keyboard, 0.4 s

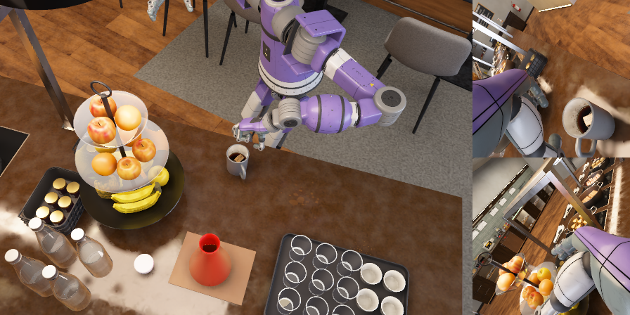R -156 805 1010, 5 25 -97, -98 18 0, 96, tips 15 -12 123, 21 106 124, 4 106 125, -13 107 122. L 86 1151 779, -16 95 -26, 88 2 -48, 28, tips 16 -17 108, 16 -76 108, 6 -43 70, -10 -42 61. Camera 2225, 4 85 53, 100 -4 0

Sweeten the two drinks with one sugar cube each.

L> d41 r34 s17 thumb 0 0 -1 middle 0 0 1 ring 0 1 3
